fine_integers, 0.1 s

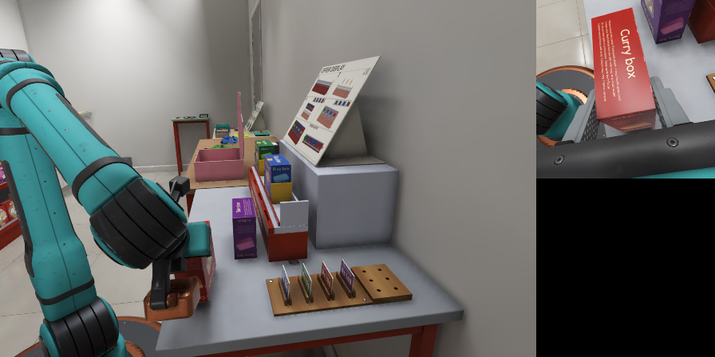R 375 -65 106, -6 77 -64, 99 13 7, 53. Camera 563 -544 399, -8 95 -29, 100 7 -2
37473,-6459,10619,-15532,-18360,-7996,5332

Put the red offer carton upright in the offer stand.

37264,-5916,12929,-14370,-21866,-9065,4360
